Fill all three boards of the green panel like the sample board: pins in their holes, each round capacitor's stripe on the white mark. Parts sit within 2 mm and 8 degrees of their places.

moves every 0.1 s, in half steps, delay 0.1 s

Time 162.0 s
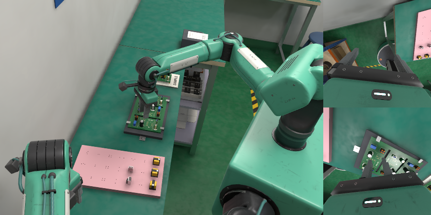C541 R506708482500600502449499586029e586649529 L459671347500600500550500587110e482638259

R486498374500444500500e411494459
R486498374500444500500
R484498372498444500500
R484496372498442500500
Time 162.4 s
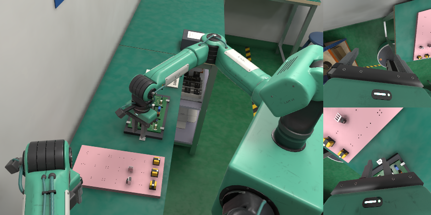C541 R502708454500600502418499557029e567649520 L459671347500600500550500587110e482638259

R486500380500446500500
R488502396500452502500
R493508420498464502500
R497512454498480500500
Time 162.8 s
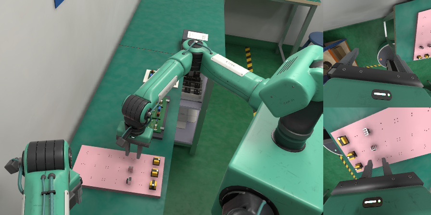C541 R499708429500600502402499520029e549649506 L459671347500600501550500587110e482638259

R500512482498492500500
hold
R502500500
R502498500500500500500
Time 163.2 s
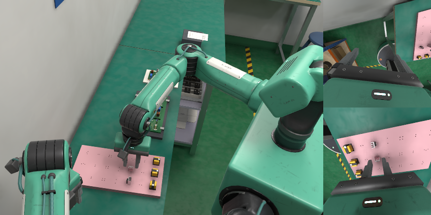C541 R498711422500600501401500511029e545651502 L459671347500600500550500587110e482638259

hold
R502504500
R502512500
R502522500
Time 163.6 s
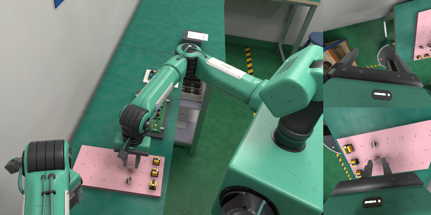C541 R498711422500600501401500511029e544651502 L459671347500600501550500587110e482638259

R502530502
R504528502
R504518500
R502508500
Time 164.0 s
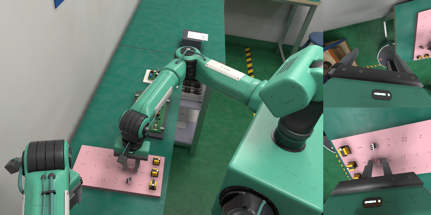C541 R498717422500600501401500511029e545655502 L459671347500600501550500587110e482638259

R502502500
hold
R502498500500500502471
hold
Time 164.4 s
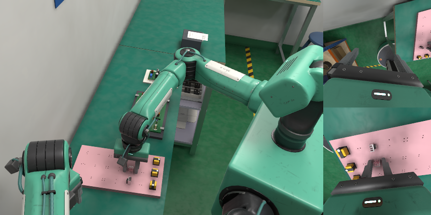C541 R498718422500600501401500511029e544655502 L459671347500600501550500587110e482638259

R504498500500500500500
hold
hold
hold
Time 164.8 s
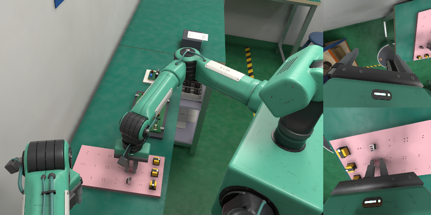C541 R498718422499600501401499511015e545655502 L459671347500600501550500587110e482638259

R502486502
R502472502
R502452502
R502442506500504500500
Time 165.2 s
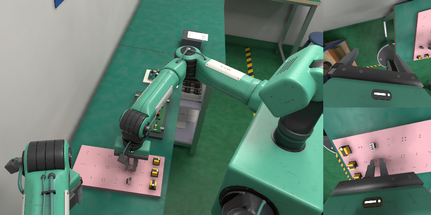C541 R498714422500600501401499511015e545654502 L459671347500600501550500587110e482638259

R504454526500518500500
R509478550500534500500
R513492582500558500500
R516498608500576500500e571492563
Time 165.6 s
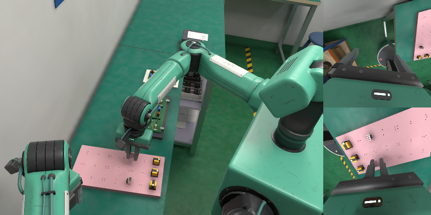C541 R499707429499600501404499529015e548649506 L459671347500600501550500587110e482638259

R518498624500586500500
R518500624500588500500
R518500626500590500500
R516500626502590500500
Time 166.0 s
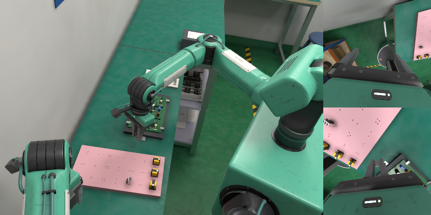C541 R502707455500600500441499580015e565648520 L459671347500600501550500587110e482638259

R516498622502586500500
R516498616502582500500
R515498594500566500500
R511502564500546500500
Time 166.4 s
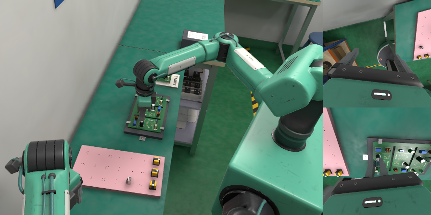C541 R505707481500600501499499600015e583649528 L459671347500600501550500587110e482638259

R507514532502524500500e516498506
R502526512502510500500
R500528502
R502524498
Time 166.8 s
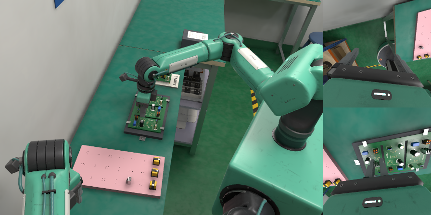C541 R506711487500600501516499599015e588649530 L459671347500600501550500587110e482638259

R502512498
hold
R502498500
hold
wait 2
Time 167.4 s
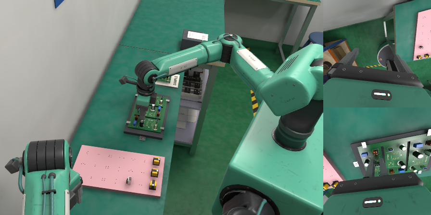C541 R506713487500600501515499599015e588651530 L459671347500600501550500587110e482638259

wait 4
R502504500
R504510500
R504510500
R502506500
R502504500
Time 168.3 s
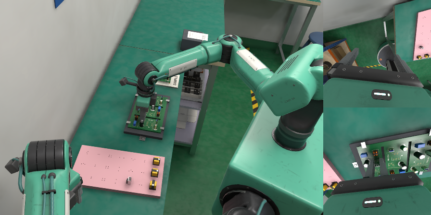C541 R506715487500600501515499599015e588652530 L459671347500600501550500587110e482638259

R502504500
R502506500
R502506500
R502504500
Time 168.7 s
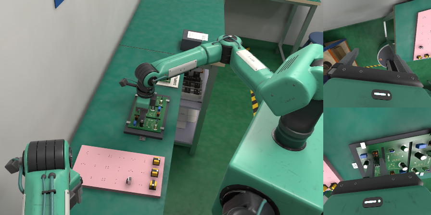C541 R506716487500600501515499599015e588652530 L459671347500600501550500587110e482638259

hold
hold
R502500500500500500510
R502500500500500500507
hold
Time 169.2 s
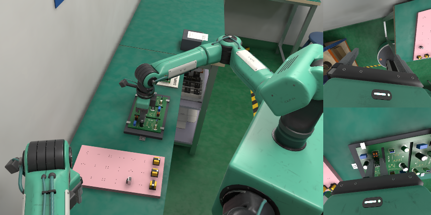C541 R506717487500600501515499599021e588653530 L459671347500600501550500587110e482638259

hold
R502490500
R502478500
R502464498
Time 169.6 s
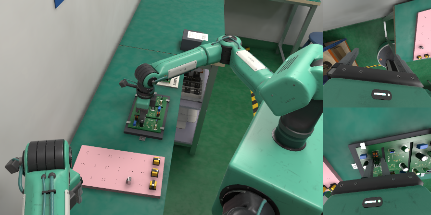C541 R506716487500600501515499599022e588653530 L459671347500600500550500587110e482638259

R502456494
R498460474
R495478444500498500500
R491494412500498500507
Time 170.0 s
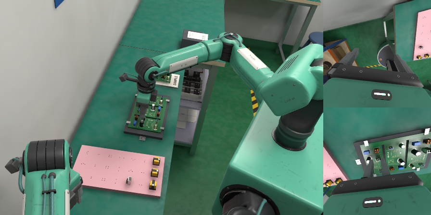C541 R506708485500600501515499599022e587649530 L460671347500600500550500587110e482638259

R488498388500498500500
R486498376500498500500e413498459
R488498372
R488498374498498500500
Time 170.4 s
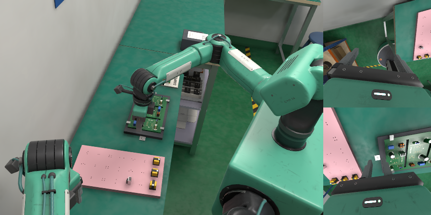C541 R503708463500600502514498599029e573649524 L459671347500600500550500587110e482638259

R488498374
R486498374500498502500
R486498372500498502500
R488500382498498500500
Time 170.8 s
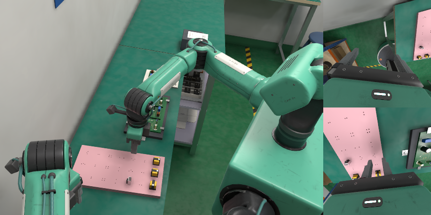C541 R500708435500600502512498599029e553650510 L459671347500600500550500587110e482638259

R490502394498498500500
R493508422e451500441
R497516454e471502462
R500514480e490508486
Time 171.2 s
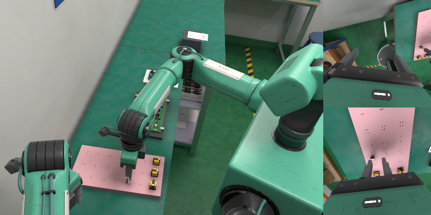C541 R497709413500600502511498599029e539651495 L459671347500600501550500587110e482638259

Re496510492
hold
hold
hold
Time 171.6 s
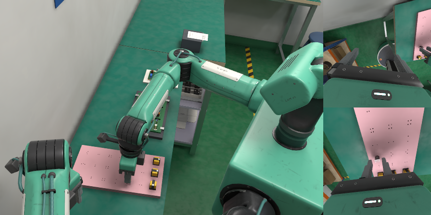C541 R497711410500600501511499599029e537652493 L459671347500600500550500587110e482637259

R504508502500496500500
R504518502500492500500
R504528502
R502530500
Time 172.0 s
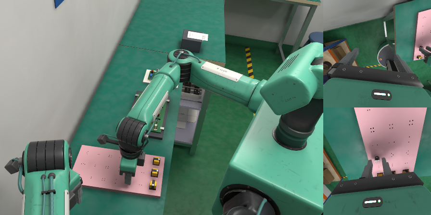C541 R497713410500600502508498600029e537653493 L459671347500600501550500587110e482637259

R502524500
R502514500
hold
hold
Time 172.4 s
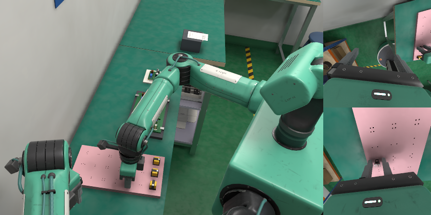C541 R497718410500600502508498600029e537656493 L459671347500600501550500587110e482637259

R502498502500500500471
hold
hold
hold
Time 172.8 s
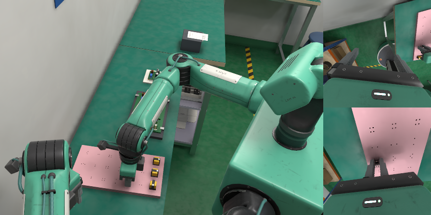C541 R497719410500600502508498600015e538656493 L459671347500600501550500587110e482637259

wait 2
R504486500
R504470500
R502450500
R502438504
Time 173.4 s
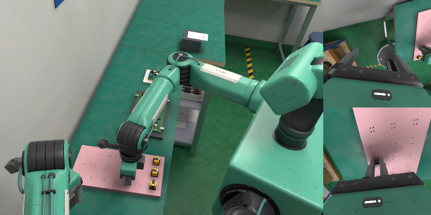C541 R497716410500600502508498600015e537655493 L459671347500600501550500587110e482637259

R506452520
R511476542
R517492572500502500500
R524498600500504500500
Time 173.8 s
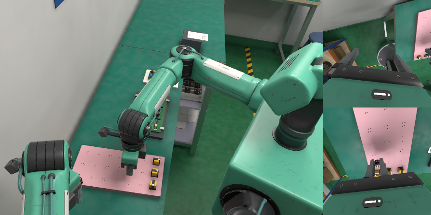C541 R498707415500600502508498600015e540650497 L459671347500600501550500587110e482637259

R528500616500504500500
R528498622500504500500
R528498622
R528498624500504500500
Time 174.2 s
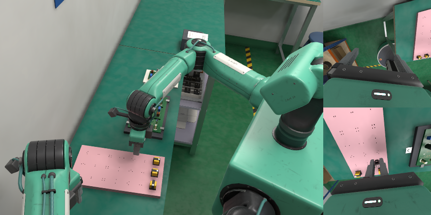C541 R503706438500600501510499599015e556650513 L459671347500600501550500587110e482637259

R528500624e595492557
R528500624502504500500
R528498624
R528498624500504500500
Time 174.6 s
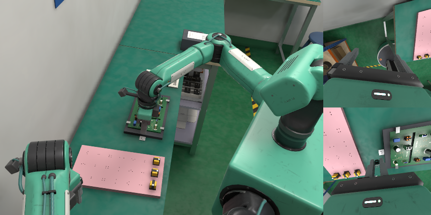C541 R508707464500600501513499599015e578649526 L459671347500600501550500587110e482638259

R528500620
R524498610502502500500
R517498584502502500500
R513502552
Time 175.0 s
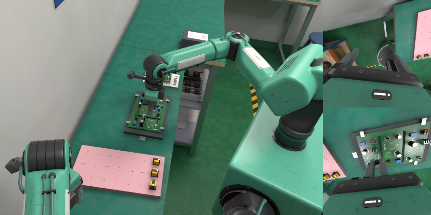C541 R514706490500600501515499599015e596649532 L460671348500600501550500587110e482638259

R506518524e510500502
R504530508
R502532500
R502524500500502500500
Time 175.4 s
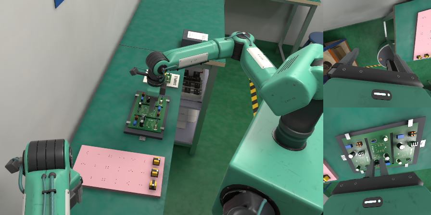C541 R515710497500600501515499599015e601649533 L459671347500600500550500587110e482638259

R502512500
hold
hold
hold
hold
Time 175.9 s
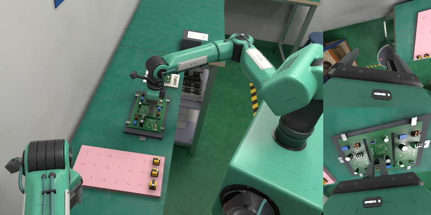C541 R515713497500600501516499599015e601651533 L459671347500600500550500587110e482638259

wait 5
R500504498
R500508498
R502508498
R502506500
R502506500
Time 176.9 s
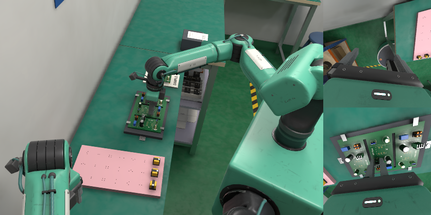C541 R515715497500600501516499599015e600652533 L459671347500600500550500587110e482638259

R502504500
R502506500
R502506500
R502504500
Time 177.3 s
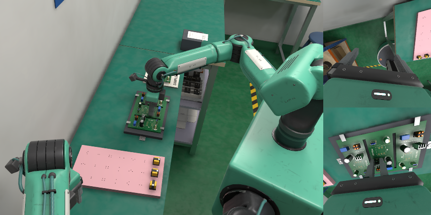C541 R515716497500600501516499599015e600652533 L459671347500600500550500587110e482638259

hold
hold
R502500500500500500510
R502500500500500500507
hold
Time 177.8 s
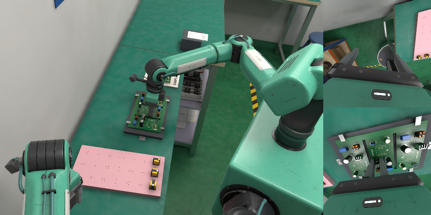C541 R515717497500600501516499599025e600653533 L459671347500600500550500587110e482638259

hold
R502490498
R502478500
R502464498
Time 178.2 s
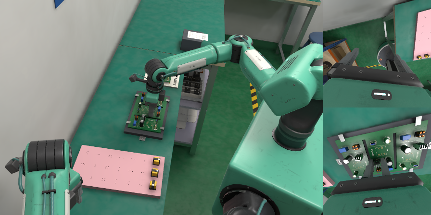C541 R515717497500600501516499599022e600652533 L459671347500600500550500587110e482638259

R502454494500496500500
R504460476500482500500
R505478448500462500500
R509494416500440500517
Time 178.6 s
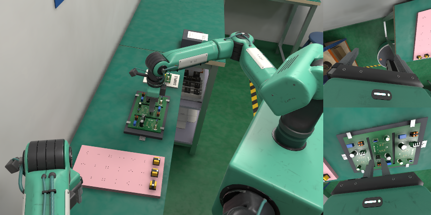C541 R515708495500600501511499599022e600649533 L460671347500600500550500587110e482638259

R512498390500420500500e450498489
R514498376500408500500e436496483
R514498372498404500500e424496475
R512498372498404500500
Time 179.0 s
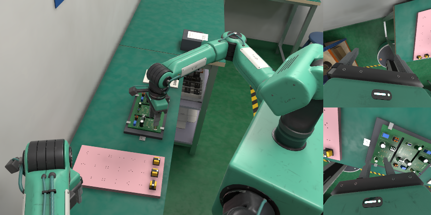C541 R517708473500600502457498590039e590649530 L459671347500600500550500587110e482638259

R512498372500406500500
R514500378500410500500
R512502392498420500500
R511506418498438500500
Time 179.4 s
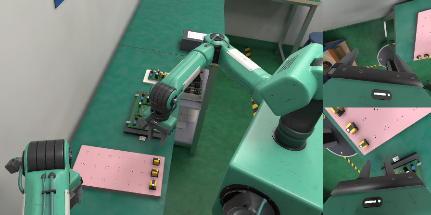C541 R519708446500600502409499541039e571649523 L459671347500600500550500587110e482638259

R507514454500464500500
R506514480500484500500
R504506494
R502500500498500500500
